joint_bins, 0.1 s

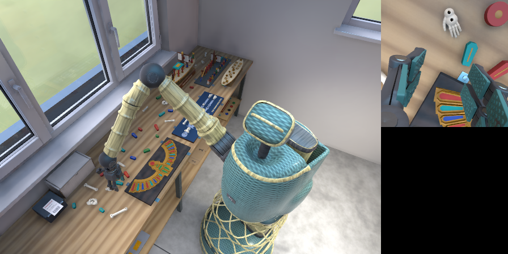R joints 154 34 -10 114 -42 -38 62, 612 -491 79, 1 0 -100, -80 -60 -1, 60. Torso joints 523. Base. Camera 729 341 1348, -42 -54 -73, -80 60 1

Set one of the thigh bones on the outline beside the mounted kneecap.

127 128 130 128 127 127 126 136 128 128 128 128
